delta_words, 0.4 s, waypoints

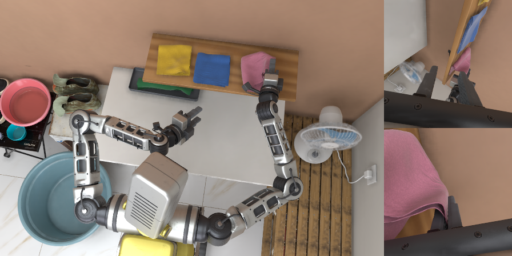R 279 1132 654, 20 14 97, -9 -98 16, 3. L -2 1155 457, 61 42 67, 10 -88 46, 39. Base. Camera 2320, -2 94 33, 100 2 0

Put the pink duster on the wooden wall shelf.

R right 2 down 14 near 3 tipnear 6 cw 1 tipleft 4 open 1 L right 0 cw 1 B500500500
